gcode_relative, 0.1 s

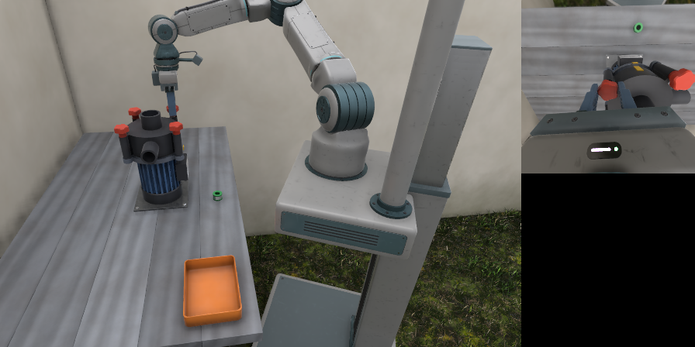R 566 -47 1024, 0 0 -100, -50 87 0, 36. Base. Camera 30 814 1401, 24 -82 -52, -96 -29 2

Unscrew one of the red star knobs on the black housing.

G91 G1 X0.0 Y0.0 Z0.0 A0.0 B0.0 C0.0 S26.7
